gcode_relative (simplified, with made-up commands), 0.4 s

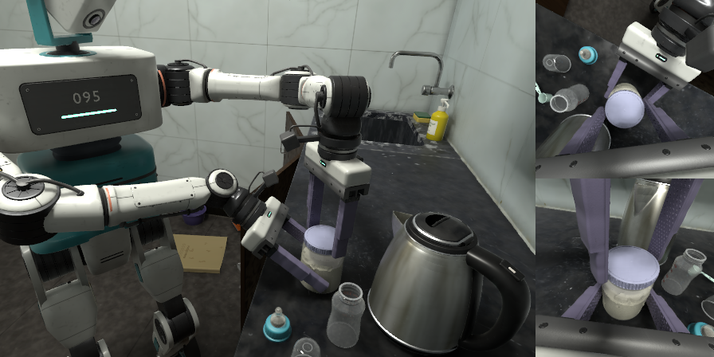R 554 278 29, 68 49 -54, 58 -81 1, 79. L 551 275 108, 0 0 -100, -96 28 0, 81. Camera 871 -136 482, -69 57 -45, 63 78 3

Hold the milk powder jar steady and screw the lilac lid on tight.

T1 G91 G1 X0.0 Y0.0 Z0.0 A0.0 B0.0 C0.0 S74.9
T2 G91 G1 X-0.1 Y0.0 Z0.0 A0.1 B-0.5 C0.1 S72.2
